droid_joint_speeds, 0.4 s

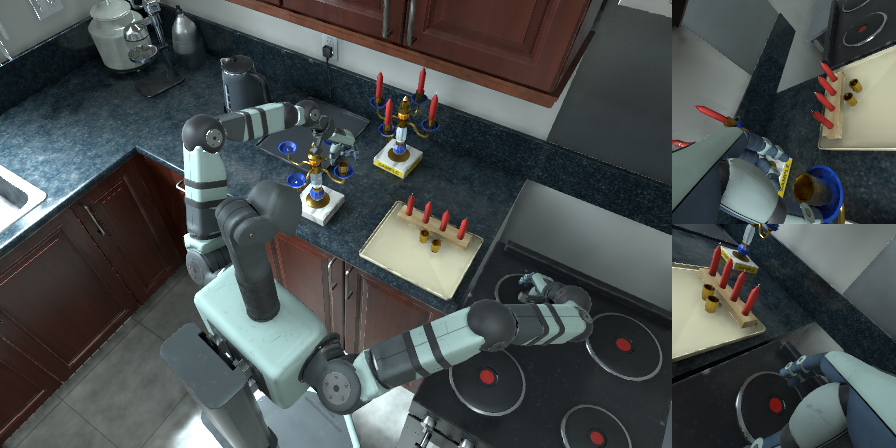R joints 130 29 -21 65 -51 -38 -16, 580 -365 150, -12 23 -97, 90 44 0, 74, tips 12 -4 104, 20 83 105, 5 83 105, -8 34 55. L joints 159 21 6 95 0 -35 -39, 554 230 269, -1 0 -100, -86 51 1, 38, tips 13 -7 106, 15 -75 107, 4 -39 82, -8 -34 55. Torso joints 768. Base. Camera -175 -429 1212, 45 43 -78, 68 -74 -1

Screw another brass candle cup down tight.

[0.00, 0.00, 0.00, 0.00, 0.00, 0.00, 0.00, 0.08, 0.000, 0.000, 0.000, 0.000, 0.000, 0.000, 0.000, 0.000, 0.000, 0.000, 0.000, 0.000, 0.00, 0.00, 0.00, 0.00, 0.00, 0.00, 0.00, 0.00, 0.000, 0.021, -0.005, 0.008, -0.020, -0.006, 0.005, -0.082, 0.021, 0.000, 0.000, 0.000, 0.000, 0.000, 0.000, 0.000]
